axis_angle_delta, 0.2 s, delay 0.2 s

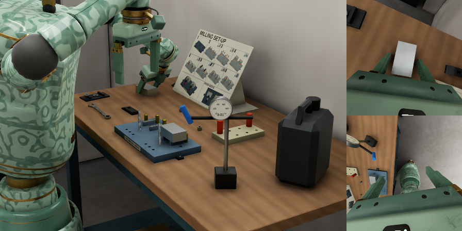R 396 -333 333, -1 0 -100, -61 -79 0, 110. L 350 504 22, -37 42 -82, 75 66 0, 68. Base. Camera 525 -1628 716, -3 93 -35, 100 3 -1

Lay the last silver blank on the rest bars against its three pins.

right position: 0.0 0.0 0.0
left position: 0.0 -0.1 -0.1; rotation: 0.71 -0.15 -0.69 0.4; gripper: 2.5
base: 0.0 0.0 0.0
